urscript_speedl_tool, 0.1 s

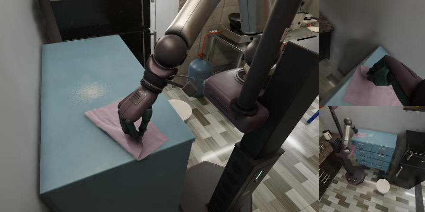R -49 408 346, 0 100 0, -79 0 -61, 0, tips 16 41 125, 22 53 126, 4 47 125, -13 47 122, -28 49 109. Camera 1575, 1 66 75, 100 -2 0

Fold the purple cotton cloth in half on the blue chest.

speedl(in_tool([-0.025, -0.040, -0.015, 0.01, -0.01, -0.56]), a=5)
rq_move(255)
set_thumb([0.000, 0.000, 0.000])
set_index([0.000, 0.000, 0.000])
set_middle([0.000, 0.000, 0.000])
set_ring([0.000, 0.000, 0.000])
set_little([0.000, 0.000, 0.000])
